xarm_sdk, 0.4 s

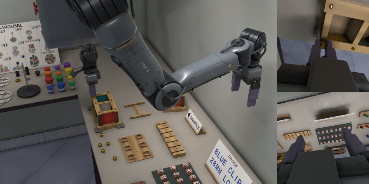R 546 -97 368, 0 0 -100, 0 -100 0, 94. L 92 509 107, 0 0 -100, 0 -100 0, 15. Base. Camera -82 -958 1035, 23 81 -54, 96 -29 -3
right.set_servo_cartesian([546.3, -97.3, 368.2, -180.0, 0.0, 0.0])
right.set_gripper_position(850)
left.set_servo_cartesian([92.1, 508.7, 106.7, 180.0, 0.1, 0.2])
left.set_gripper_position(136)
base.move(0.0, 0.0, 0.0)

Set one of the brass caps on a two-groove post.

right.set_servo_cartesian([546.3, -97.1, 368.2, -180.0, 0.0, 0.0])
left.set_servo_cartesian([92.1, 508.7, 105.7, 180.0, 0.1, 0.2])
left.set_gripper_position(271)
base.move(-0.1, -0.1, 0.0)
